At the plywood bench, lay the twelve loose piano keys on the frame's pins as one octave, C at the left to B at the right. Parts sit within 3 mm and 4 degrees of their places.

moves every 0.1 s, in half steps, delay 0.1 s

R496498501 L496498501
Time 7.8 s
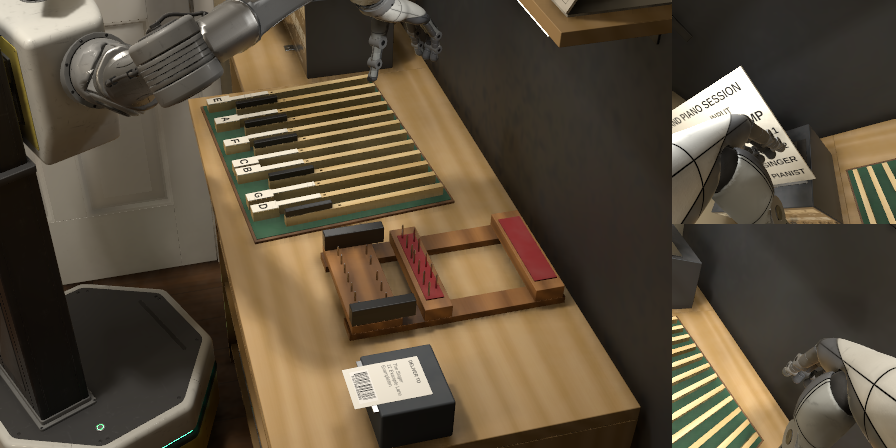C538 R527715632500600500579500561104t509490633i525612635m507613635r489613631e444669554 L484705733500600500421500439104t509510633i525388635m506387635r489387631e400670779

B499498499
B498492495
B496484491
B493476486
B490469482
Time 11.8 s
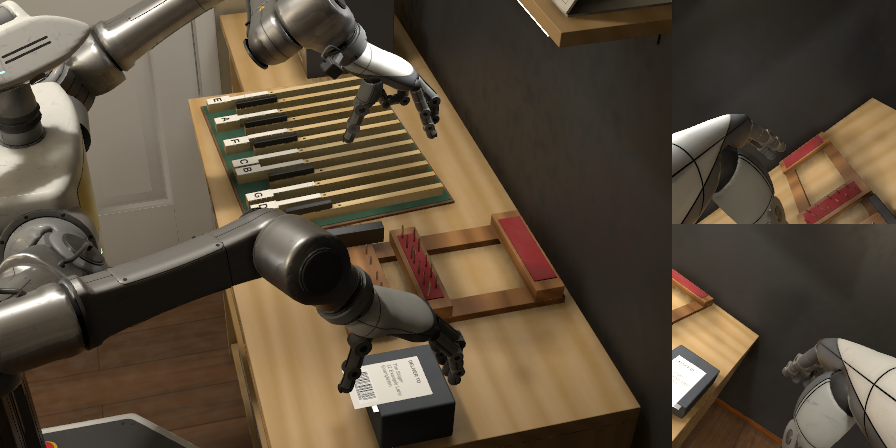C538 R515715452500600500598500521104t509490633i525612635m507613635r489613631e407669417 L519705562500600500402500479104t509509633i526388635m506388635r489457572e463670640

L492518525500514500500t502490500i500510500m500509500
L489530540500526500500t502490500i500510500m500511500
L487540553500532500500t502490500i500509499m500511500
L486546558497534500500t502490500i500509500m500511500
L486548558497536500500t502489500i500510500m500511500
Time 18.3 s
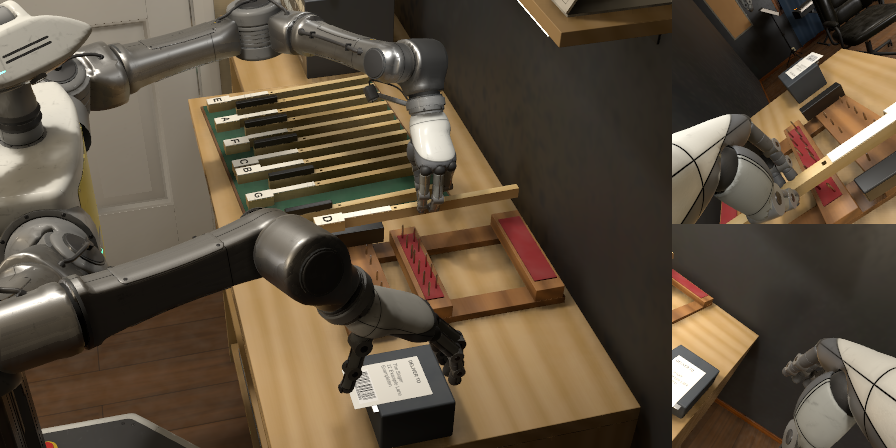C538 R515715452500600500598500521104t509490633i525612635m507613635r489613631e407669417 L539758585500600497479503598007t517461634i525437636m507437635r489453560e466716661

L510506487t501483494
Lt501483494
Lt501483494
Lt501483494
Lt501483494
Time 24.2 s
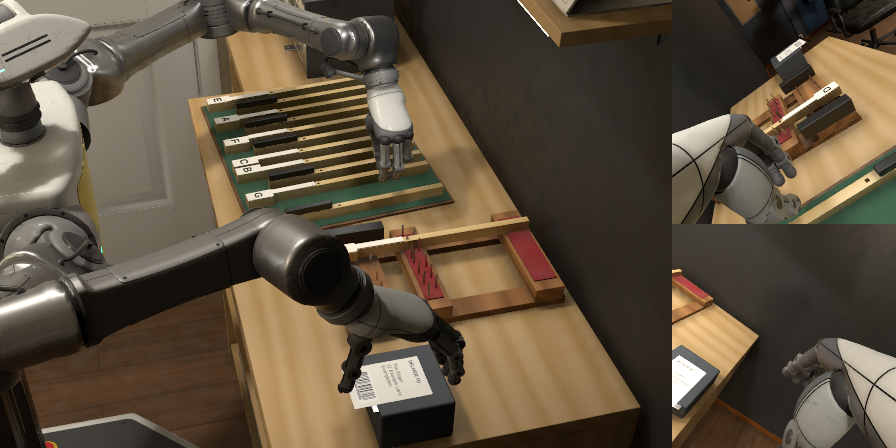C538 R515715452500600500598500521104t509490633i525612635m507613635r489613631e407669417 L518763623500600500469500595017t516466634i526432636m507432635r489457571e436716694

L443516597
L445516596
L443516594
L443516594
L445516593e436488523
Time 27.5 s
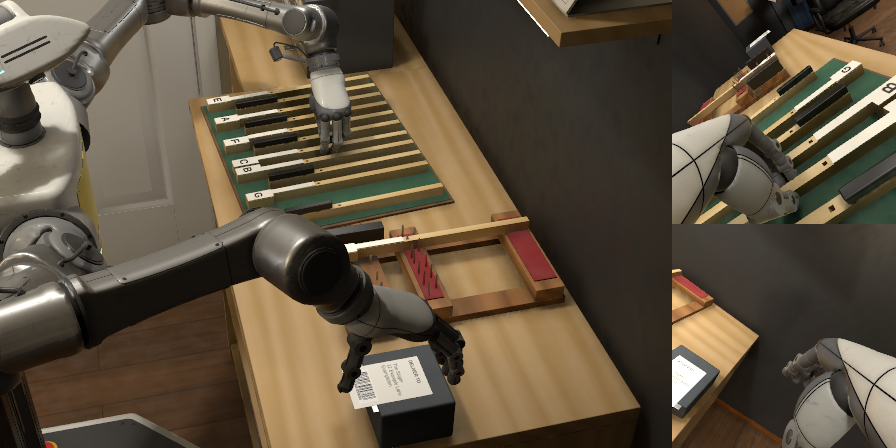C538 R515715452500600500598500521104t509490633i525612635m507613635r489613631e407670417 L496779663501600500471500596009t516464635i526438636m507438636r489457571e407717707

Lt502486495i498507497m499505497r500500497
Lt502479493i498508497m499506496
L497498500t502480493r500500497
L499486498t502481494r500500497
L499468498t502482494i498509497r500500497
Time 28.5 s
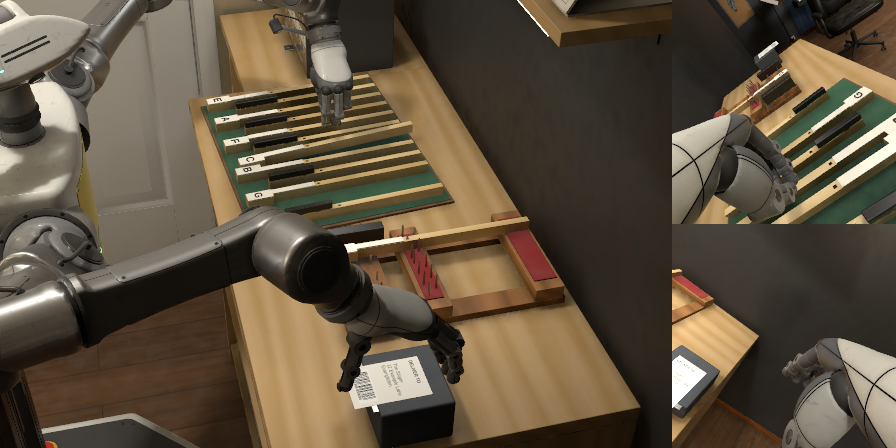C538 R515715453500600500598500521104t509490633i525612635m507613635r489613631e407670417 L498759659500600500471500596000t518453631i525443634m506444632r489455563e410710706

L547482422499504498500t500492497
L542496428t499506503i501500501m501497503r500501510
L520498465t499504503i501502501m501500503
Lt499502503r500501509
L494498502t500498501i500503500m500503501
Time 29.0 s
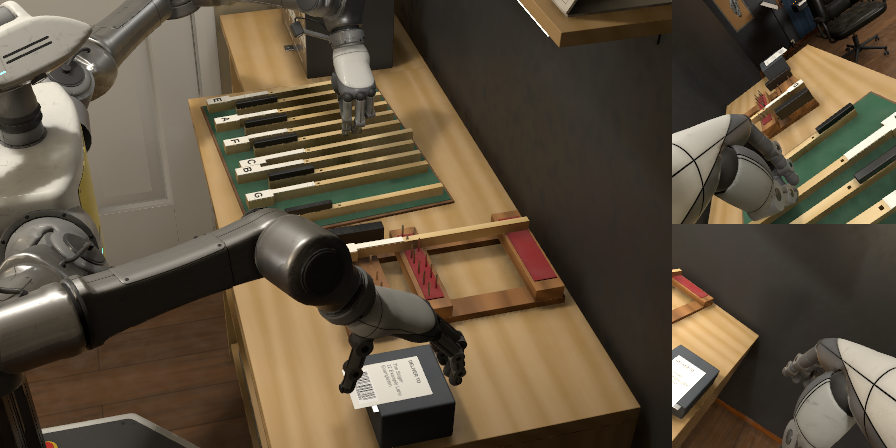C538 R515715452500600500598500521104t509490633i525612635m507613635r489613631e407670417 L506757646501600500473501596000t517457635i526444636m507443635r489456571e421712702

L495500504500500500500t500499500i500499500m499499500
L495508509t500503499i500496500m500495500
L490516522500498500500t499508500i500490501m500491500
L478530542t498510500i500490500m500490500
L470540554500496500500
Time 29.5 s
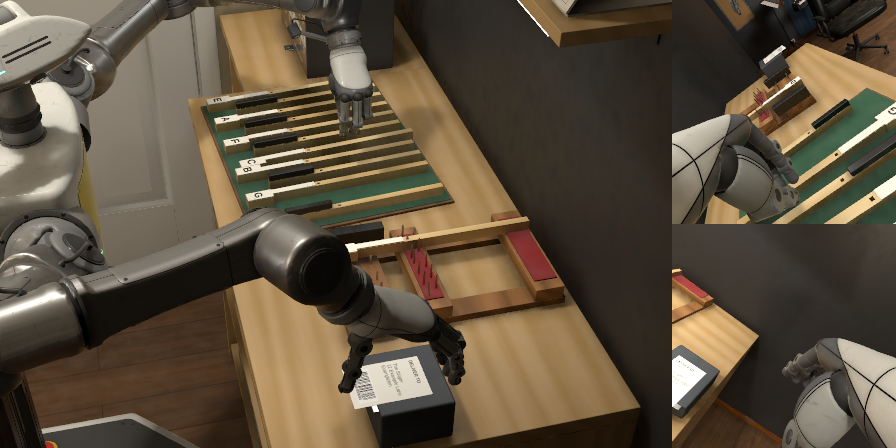C538 R515715452500600500598500521104t509490633i525612635m507613635r489613631e407670417 L504761651500600500472500596010t516462635i526436636m507436635r489456571e417713704

L469544560
L472540554500498500500
L478528539501498502500
L485516523501498502500
hold
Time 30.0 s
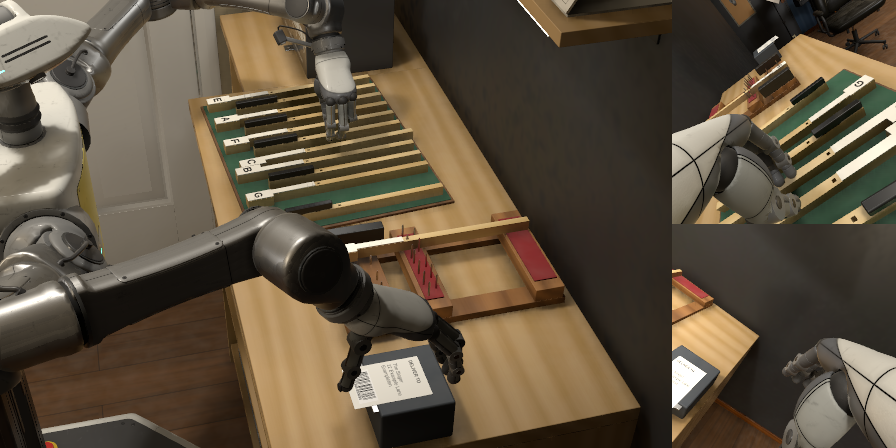C538 R515715453500600500598500521104t509490633i525612635m507613635r489613631e407670417 L497770663500600500470500595017t516466635i526433636m507433635r489456571e408715707

hold
L501512502
L504526505
L505530503e510510497
L503526503
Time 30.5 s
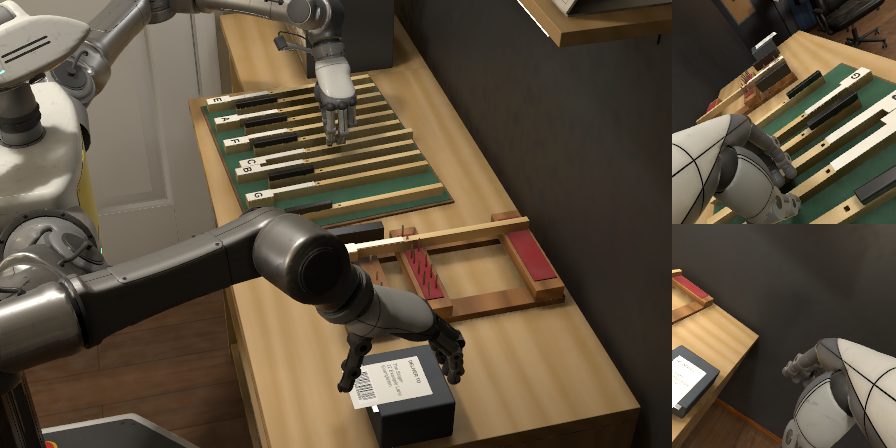C538 R515715453500600500598500521104t509490633i525612635m507613635r489613631e407670417 L498775664500600500470500595017t516466635i526433636m507433635r489456571e409717707

L501522502
L498518501
L497510500
hold
hold
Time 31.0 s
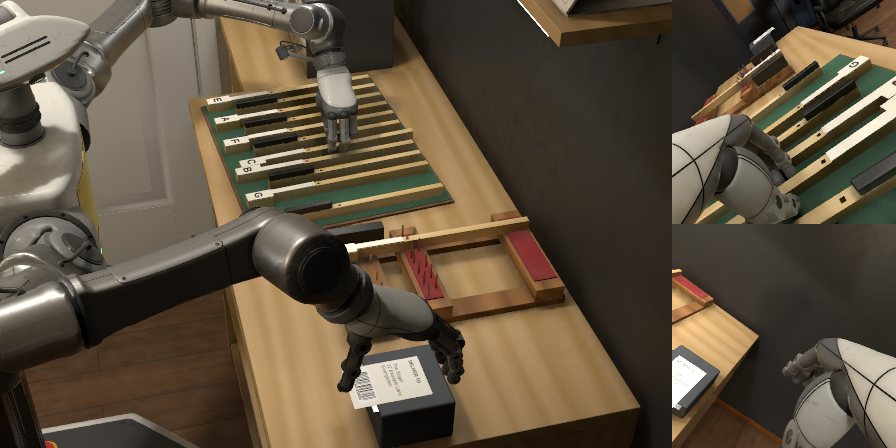C538 R515715452500600500598500521104t509490633i525612635m507613635r489613631e407670417 L499779664500600500469500595017t516466635i526433636m507433635r489456571e410719707

Lt501496500i500502500m500501501
Lt501493500i500505500m500504500
Li500505500
Lt501494500i500506500m500505500
Lt500496498i499503499m500501499
Lt501490496i499505498m500504498r500500498
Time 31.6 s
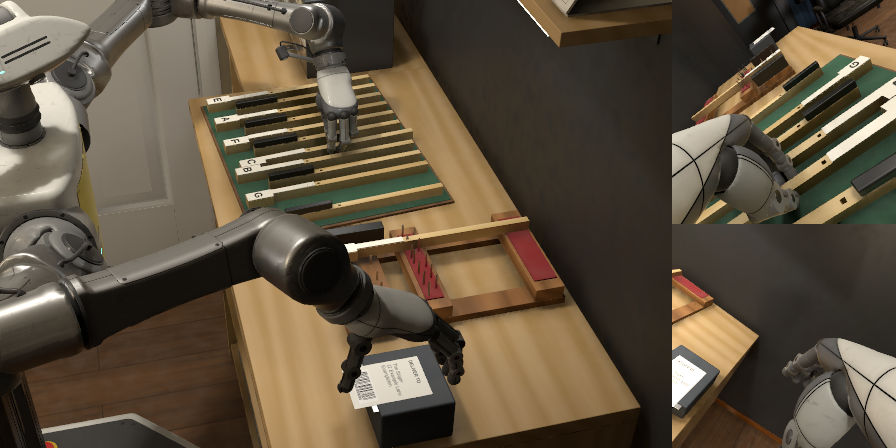C538 R515715452500600500598500521104t509490633i525612635m507613635r489613631e407670417 L499779664500600500469500595009t516462635i526436636m507436636r489456571e410719707

Lt502483494i498508497m500506497r500500497
Lt502481494i498509497m500507497r500500497
L497500500t502482494r500500497
L497488500t502483494r500500497
L497470500t501483494m499507497r500500497
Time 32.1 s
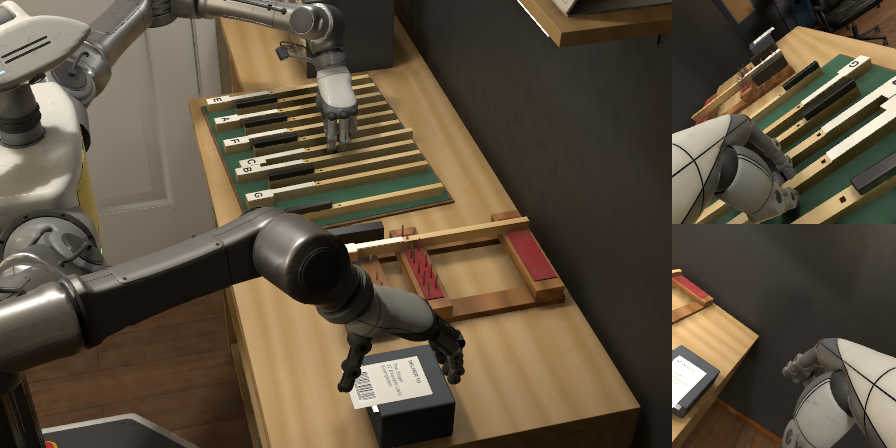C538 R515715453500600500598500521104t509490633i525612635m507613635r489613631e407670417 L499779665500600500469500595007t517460634i525436636m507436635r489456568e409718707

L498442501t501483494r500500497
L500420497t501483494i499510496r500499497
L509414482t501483494r500499497
L517424465t501483494r500499497e528476490
L532452439499502498500t501483494i498509497e548486483
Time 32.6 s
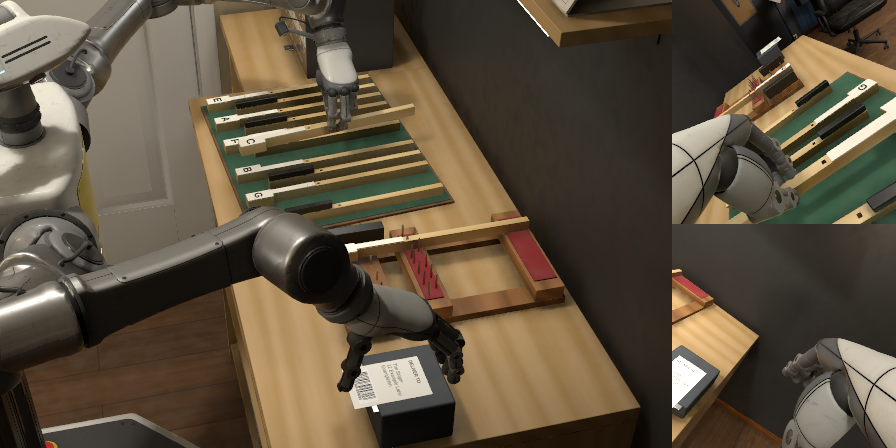C538 R515715453500600500598500521104t509490633i525612635m507613635r489613631e407670417 L500761662500600500469500595007t517460634i526437636m506436635r489455563e412712706

L544480419499504498500t501483494r500499498
L548496410499504498500t501483494
L548498410499504498500t501483494r500498499
L546498409499504498500t501483494
L546496409499504498500t501483494e573506457
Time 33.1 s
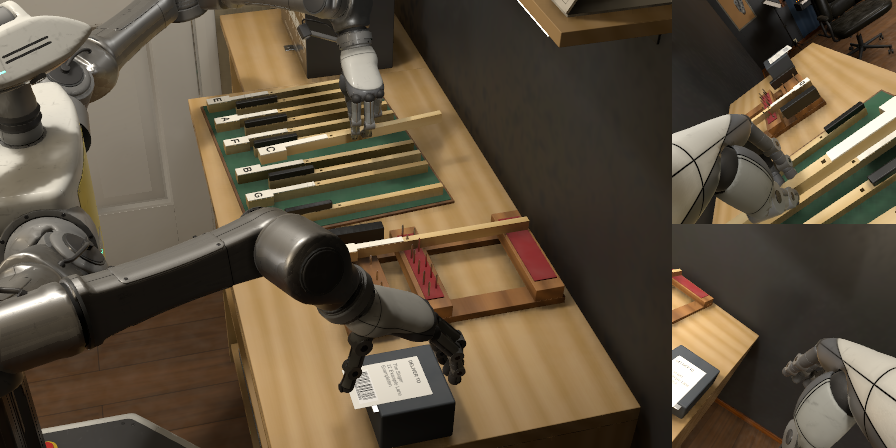C538 R515715453500600500598500521104t509490633i525612635m507613635r489613631e407670417 L513757640500600499473501596007t517460634i526436636m506436635r489454560e431714697

L548498411499504496500t501483494
L548498411499504496500t501483494
L548498411497504497500t501483494
L546498409497504497500t501484494
L548498411499504498500t501484494e568502432
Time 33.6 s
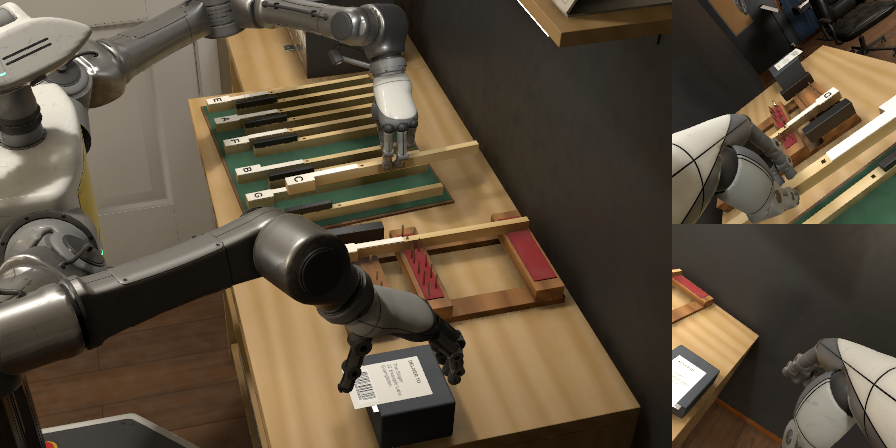C538 R515715452500600500598500521104t509490633i525612635m507613635r489613631e407670417 L526757614502600498477502597007t517460634i526436636m506436635r489453560e450716683

L547498413500504497500t501484494e566500429
L543502420t500484494e556504433
L536508431497502497500t500484494e546506440
L527510448t500484494
L517508470t500484494
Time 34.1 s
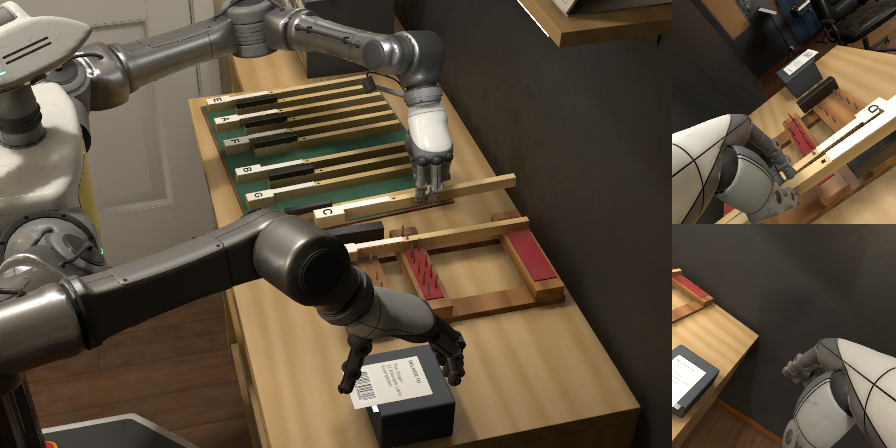C538 R515715452500600500598500521104t509490633i525612635m507613635r489613631e407670417 L538758592502600498480503598007t517460634i526436636m506436635r489453560e463716666

L505506488t500484494
Lt500484494
Lt500484494
Lt500484494
L498498501t500484494
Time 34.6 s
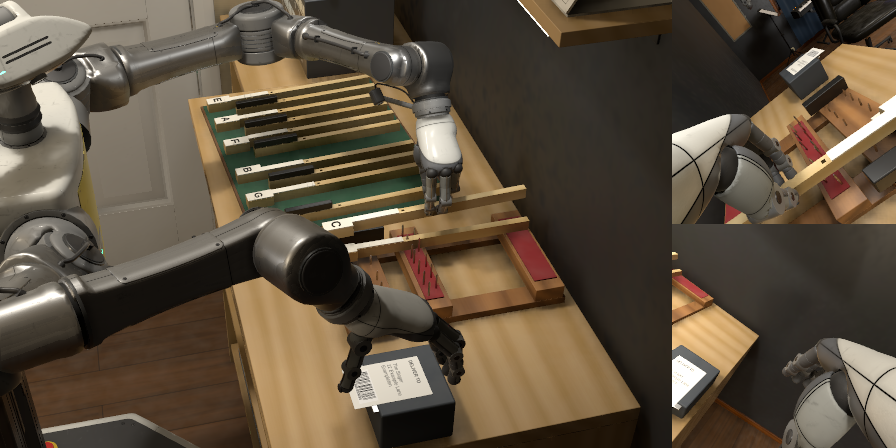C538 R515715452500600500598500521104t509490633i525612635m507613635r489613631e407670417 L540759589503600497480503598007t517460634i526436636m506436635r489453560e464717665

Lt500484494
Lt500484494
L497500503500502497500t500484494
L498504504t500484494
L497506503t500484494
L497508503t500484494
L498508501t499484494
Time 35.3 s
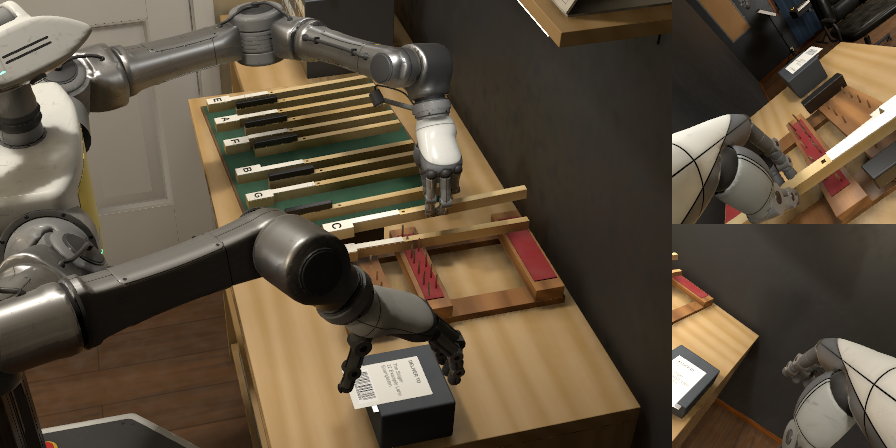C538 R515715452500600500598500521104t509490633i525612635m507613635r489613631e407670417 L540761589504600497481503598007t517460634i526436636m506436635r489453560e464718665

L497508500t499484494
L496510501t499484494i498510496
L497510503t499484494
L497508503t499484494
L497508503500498500500t499484495
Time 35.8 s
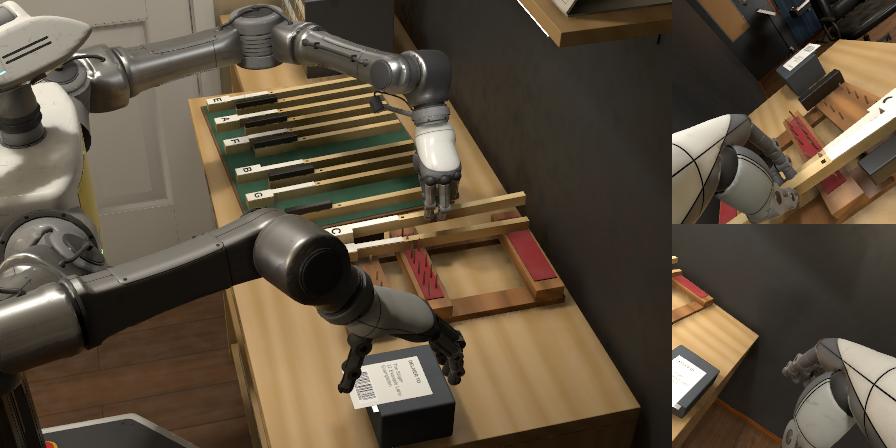C538 R515715452500600500598500521104t509490633i525612635m507613635r489613631e407670417 L540764590504600497481503598007t517460634i525437635m506437635r489453560e464720665

L497510503t499484495m500506498
L498510501t499484494
L498510501t499483494i499509497
L498508501t499483494
L497508503t499484494
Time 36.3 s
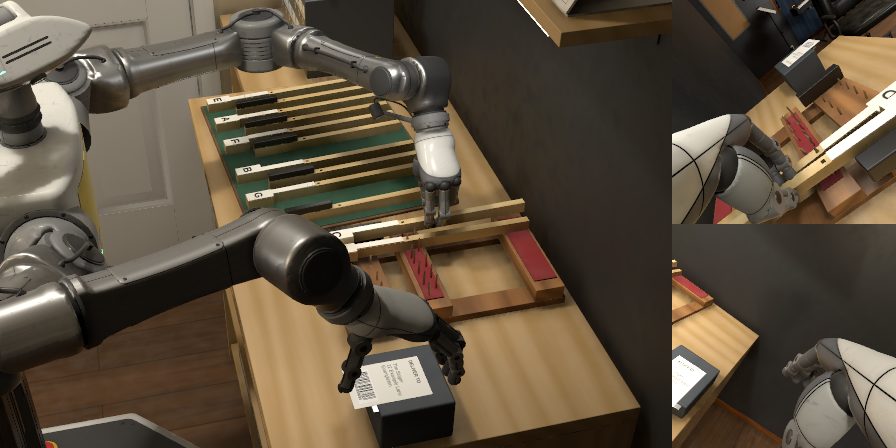C538 R515715452500600500598500521104t509490633i525612635m507613635r489613631e407670417 L540767590504600498480503598007t517460634i526437635m507436635r489453560e464722665

L496508501t499484494
L497506500t499484494
Lt499484494
Lt499484494
Lt499484494
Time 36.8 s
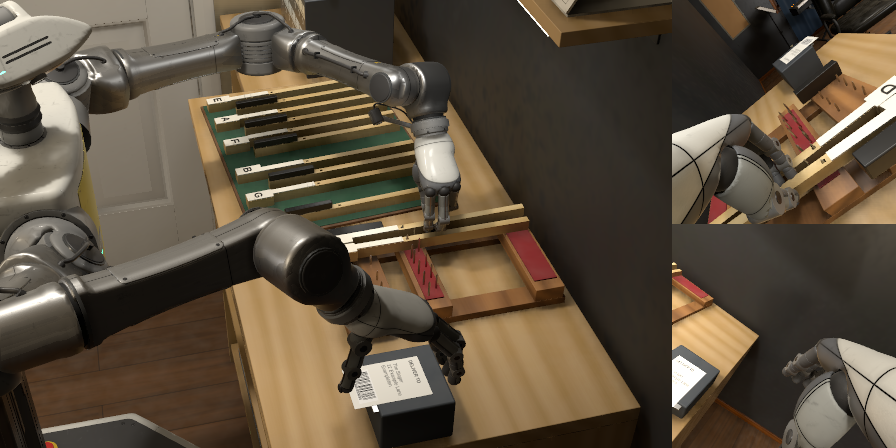C538 R515715452500600500598500521104t509490633i525612635m507613635r489613631e407670417 L540769589504600497480503598007t517460634i526437635m507436635r489453560e464723665

Lt499484494
Lt499484494
L497498503t499484494
L497496505t499484495m500507497
Lt499484495
Lt499484495
Lt499484494
Lt499484494
Lt499489496i499507498m499505498
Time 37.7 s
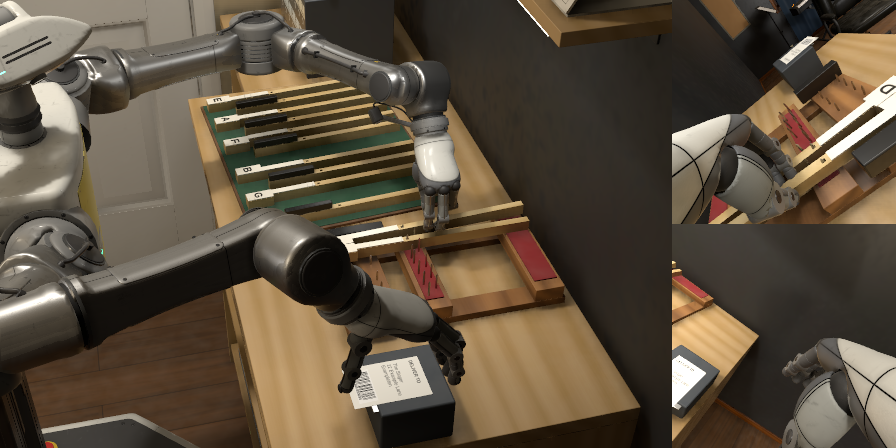C538 R515715452500600500598500521104t509490633i525612635m507613635r489613631e407670417 L540769590504600497480503598010t517461634i526435636m507436635r489453560e464723665

Lt500497499i500502499m500501499
Lt500501500i500499500m500499500
hold
Lt500501500i500499500m500499500
Li500499500m500499500
Lt499503500i500497500m500497500
Li500497500m500497500
Lt499504500i500498500m500498500r500502504
Li499500500m499500500r500503506
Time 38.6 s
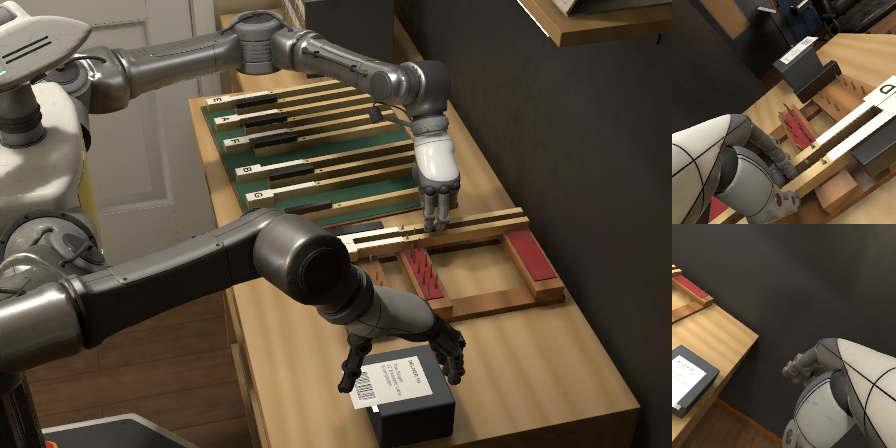C538 R515715452500600500598500521104t509490633i525612635m507613635r489613631e407670417 L540769590504600497480503598016t516464634i526432636m507432635r489453560e464723665

L498496501m500501500r500502505
L497482503i500501500r500501503
L492466506r500500504
L479454525500498497500r500501504
L463454546502494496500r500501504e467470548
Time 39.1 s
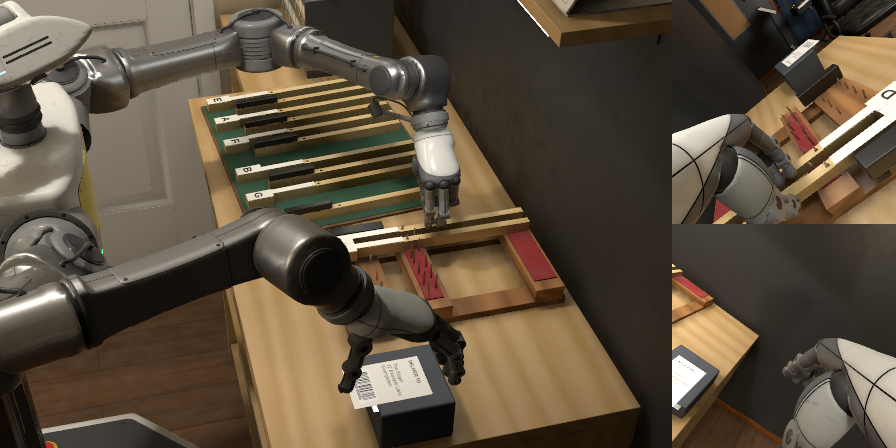C538 R515715452500600500598500521104t509490633i525612635m507613635r489613631e407670417 L539764591504600497480503598017t516466634i526432636m507433635r489456568e462720668

L450472571505492496500e449472566
L440492584505490496500
L435502588505492496500r500500501
L437504587505494496500
L438506588502496499500
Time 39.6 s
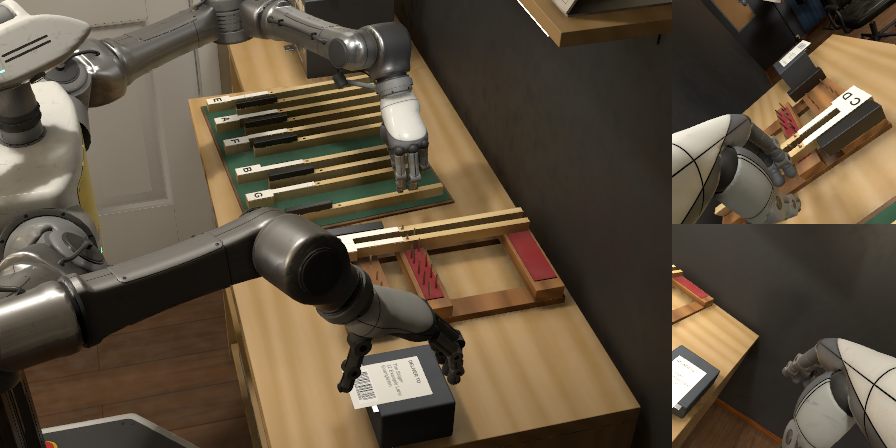C538 R515715452500600500598500521104t509490633i525612635m507613635r489613631e407669417 L525759611510600502473501596017t516466634i526433636m507433635r489457571e444715688

L437508590500498500500
L437510590e422492550
L438510588e419484544
L438510588e420486538
L438510588
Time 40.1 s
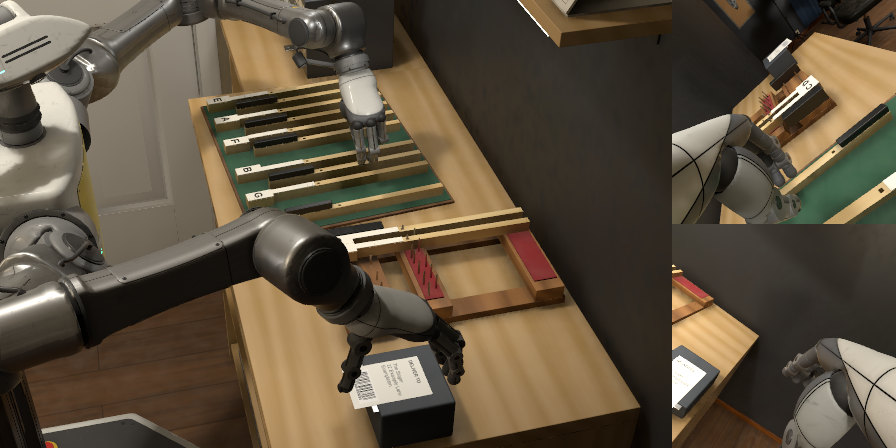C538 R515715452500600500598500521104t509490633i525612635m507613635r489613631e407670417 L509762635511599503471501596017t516466634i526433636m507433635r489457571e420713703

L437508590
L438510591
L440510590
L438510588
L438510588
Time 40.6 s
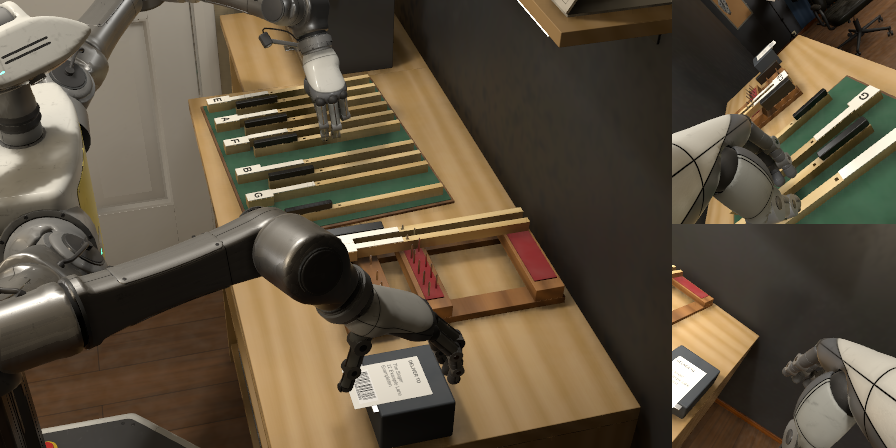C538 R515715453500600500598500521104t509490633i525612635m507613635r489613631e407670417 L492764659511599503471501596017t516466634i526433636m507433635r489457571e398708709

L438510588
L437510590e436472501
L438510588e443468498
L438510588
L440510587
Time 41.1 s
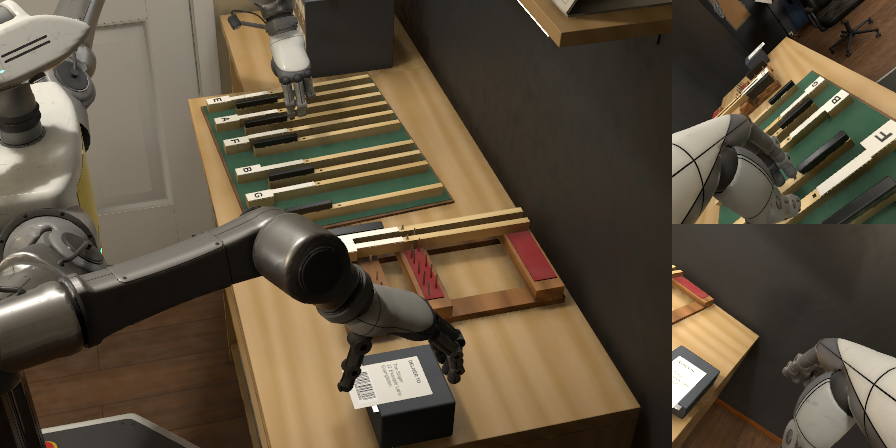C538 R515715453500600500598500521104t509490633i525612635m507613635r489613631e407670417 L476767683511599502471501596017t516466634i526433636m507433635r489457571e380701709

L440508584
L445508577
L459506557
L474502535
L487500516
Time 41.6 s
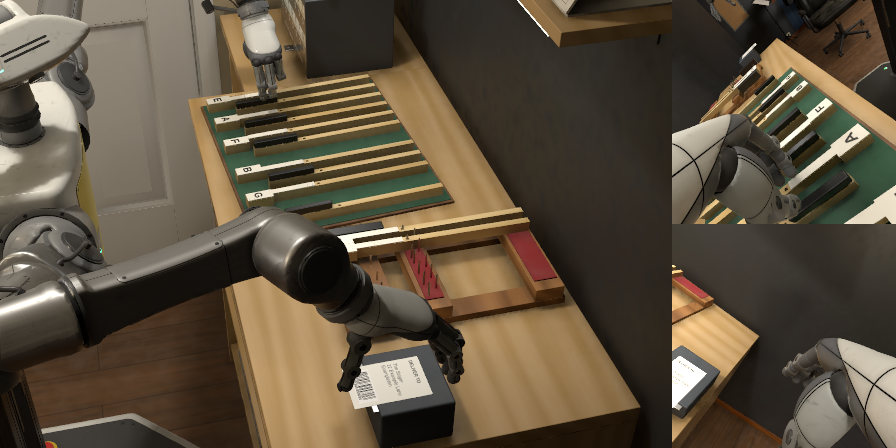C538 R515715453500600500598500521104t509490633i525612635m507613635r489613631e407670417 L463769703511599502471501596017t516466634i526433636m507433635r489457571e372696708

hold
hold
hold
hold
hold
L499498496
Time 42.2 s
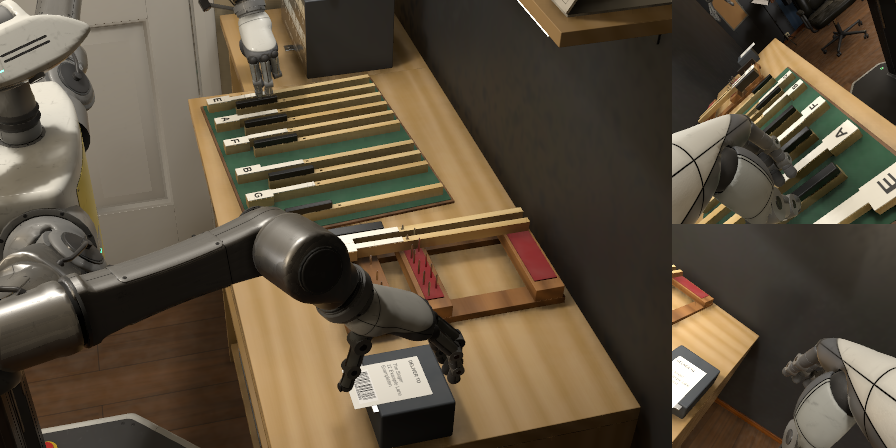C538 R515715453500600500598500521104t509490633i525612635m507613635r489613631e407670417 L462770704510599503471500596017t516466634i526433636m507433635r489457571e372696708

hold
hold
L497500500
L496508498
L495516494
L495520494
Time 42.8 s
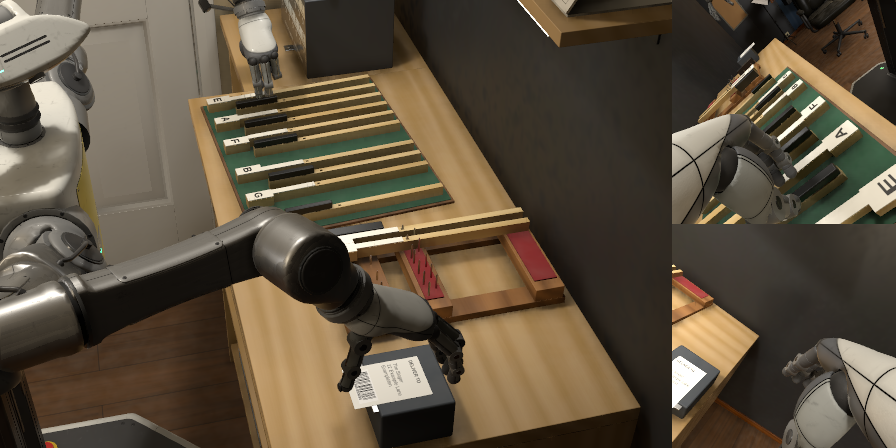C538 R515715453500600500598500521104t509490633i525612635m507613635r489613631e407670417 L461771703510599503471500596017t516466634i526433636m507433635r489457571e372697708

L497520497
L497518500
L497514500
hold
L499502498
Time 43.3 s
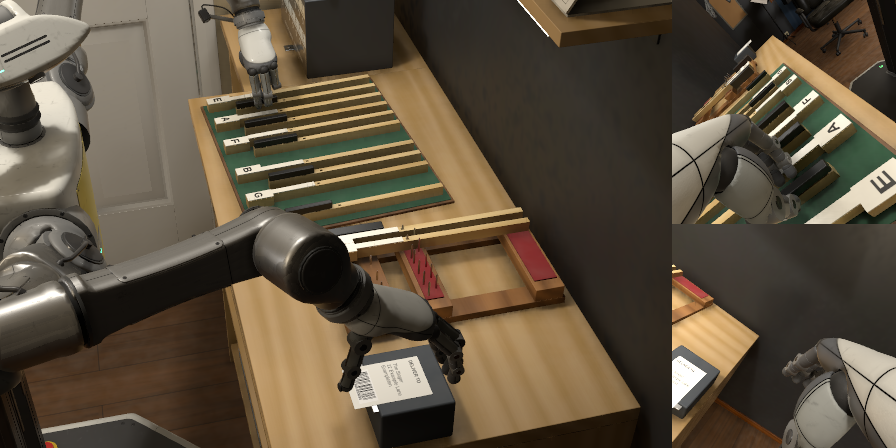C538 R515715453500600500598500521104t509490633i525612635m507613635r489613631e407670417 L461776703510599503471500596017t516466634i526433636m507433635r489457571e373698708

Lt500498500i500503500m500502500
Lt501495500i500506500m500505500
Li500506500
Lt501495500i499507500m500505500
Lt500500499i499507500m500505500
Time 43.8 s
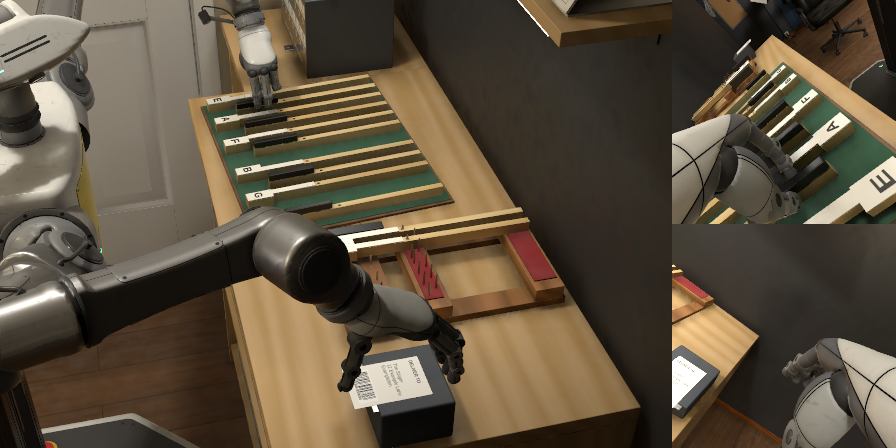C538 R515715453500600500598500521104t509490633i525612635m507613635r489613631e407670417 L461776703510599503471500596010t516463635i526438636m507437635r489457571e373698708

Lt500499499i499503499m499501499
Lt501491498i499504498m499502499r500500499
Lt502483495i499505497m499503497r500500497
L499494498t502479494i499508497m500507497
L499482498t502482494i498509496m500508496r500500497
